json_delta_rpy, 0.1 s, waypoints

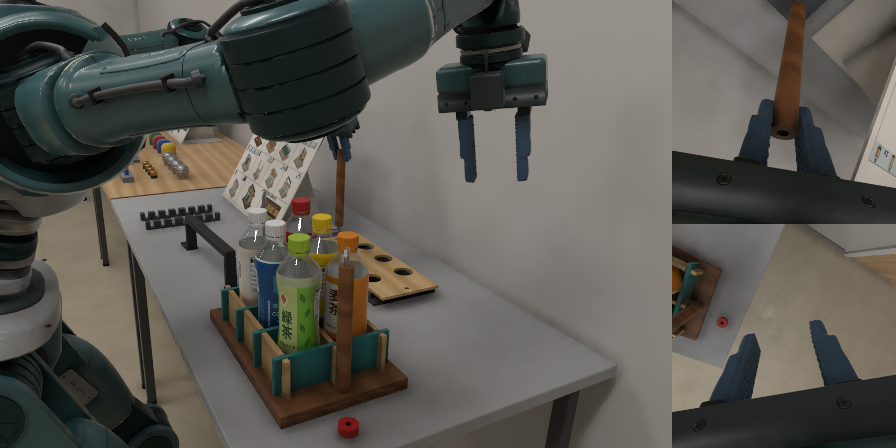R 488 -389 1112, 16 -6 -99, 64 -75 15, 46. L 684 351 960, 38 23 -90, -51 86 0, 20. Base. Camera 37 -857 1262, 44 83 -33, 89 -46 2

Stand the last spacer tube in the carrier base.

{"right": {"position": {"x": 0.2, "y": 0.2, "z": 0.6}}, "left": {"position": {"x": 0.3, "y": -0.1, "z": 19.9}, "rotation": {"roll": 0.2, "pitch": -0.1, "yaw": 0.1}, "grip": 0.00}, "base": {"forward": -0.2, "left": -0.1, "turn_left": 0.0}}
